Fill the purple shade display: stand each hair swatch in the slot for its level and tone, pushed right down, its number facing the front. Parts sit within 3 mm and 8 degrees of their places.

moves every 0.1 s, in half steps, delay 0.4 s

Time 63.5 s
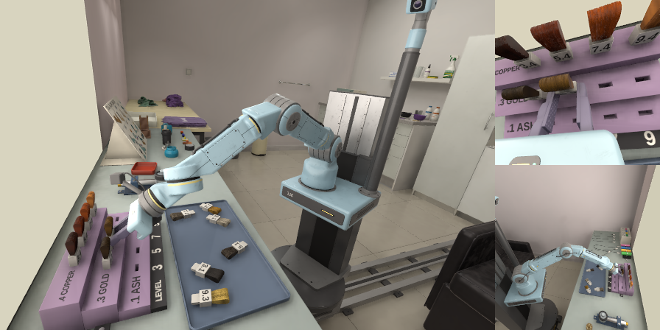C520 R432594368427563472465500594028e528524426

R500512500
R500512500
hold
hold
R500506500500500498513
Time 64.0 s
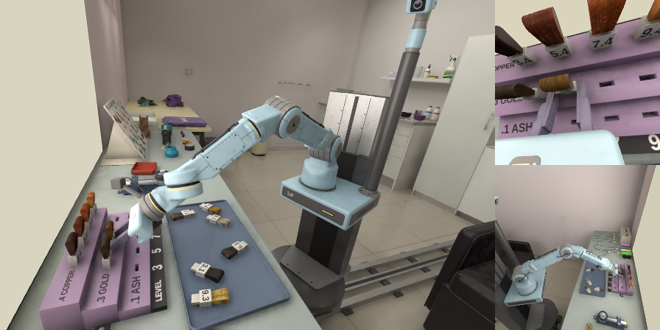C520 R432596368427562471464501593028e528525425

R500502500
R500500500
R500496502
R503492507
R508488512500502500500
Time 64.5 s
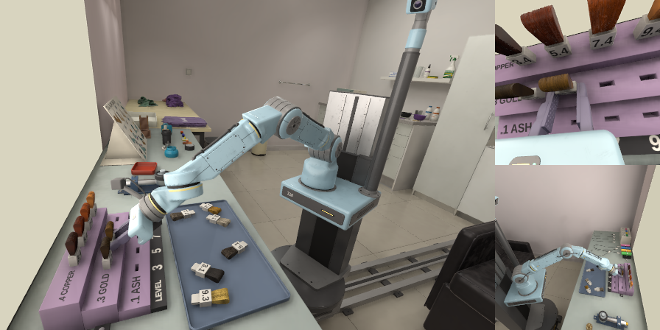C520 R432597368427562471464501593032e528526424

R517480516
R527478524500506500500
R544480544500514498500
R558484564503524497496
R567490586503534497500
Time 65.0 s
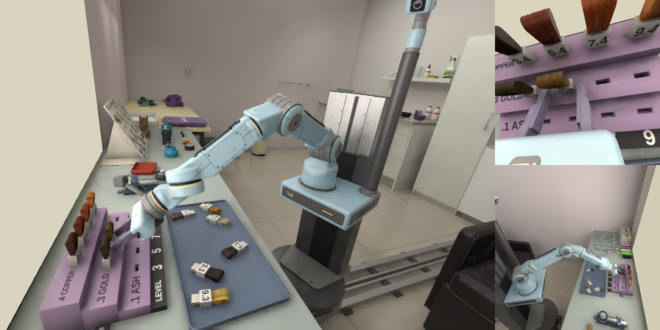C520 R433595370427563472464501593041e529523425

R575496600502540498500
R574502604502544500500
R571506605502544500500
R569512605503544503500
R569512605503544505500
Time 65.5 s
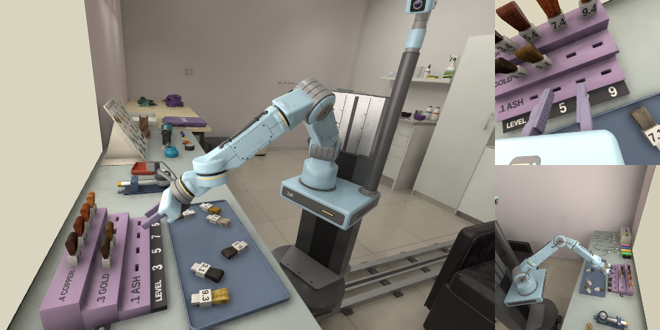C520 R448591386424564488484500599037e547512419

R568512601503542505500e569520472
R567514598503540507500e563524475
R556520580503534507500e545528479
R543522565503528505500
R528520541503518503500
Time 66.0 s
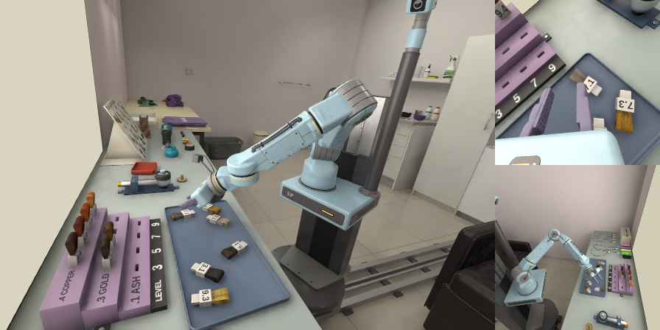C520 R467592415424562520524499597037e570511411

R514514521502508502500
R506510510502504502500
hold
hold
hold
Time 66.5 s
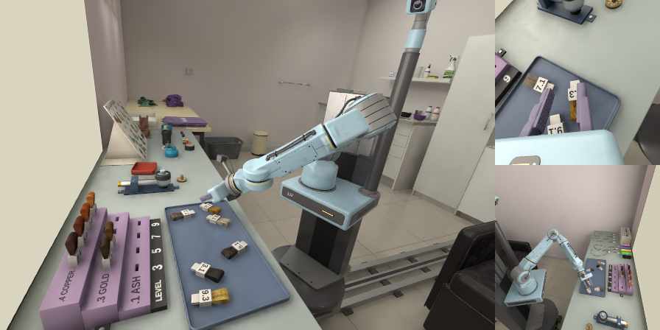C520 R479596432428558539547499588037e581517405

R500510500
R500520500500500498500
R500528500500502498500
R500532502
R500530500
